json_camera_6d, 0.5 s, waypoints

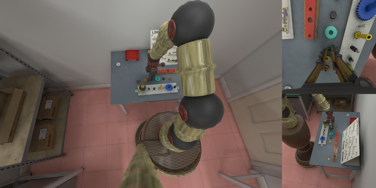R 83 -137 963, 0 36 93, 29 89 -35, 15. Camera 896, 0 -36 -93
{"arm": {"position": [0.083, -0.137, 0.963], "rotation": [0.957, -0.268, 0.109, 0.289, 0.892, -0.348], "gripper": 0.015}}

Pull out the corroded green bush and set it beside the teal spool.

{"arm": {"position": [0.083, -0.126, 0.985], "rotation": [0.957, -0.269, 0.106, 0.290, 0.895, -0.339], "gripper": 0.027}}
